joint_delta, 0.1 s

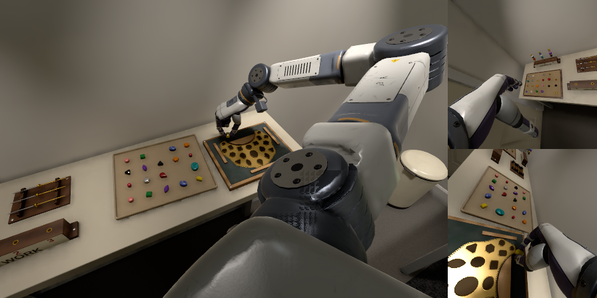R joints 56 106 -83 98 133 -41 -64, 369 -556 65, 0 0 -100, 85 52 0, 3, tips 15 33 124, 16 58 125, 6 44 71, -10 41 63, -21 39 57. L joints 99 52 -62 100 74 -98 43, 568 261 378, 0 0 -100, -100 0 0, 96, tips 15 12 123, 21 -106 124, 4 -106 125, -13 -107 122, -28 -104 102. Torso joints 693. Head -59 46. Camera 91 -69 566, 36 -60 -72, -86 -51 0

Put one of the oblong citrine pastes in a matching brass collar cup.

R543523442422586384305497t500503499i500498499m500500500r500500500l500500500 L500500500499500500500500 E501500
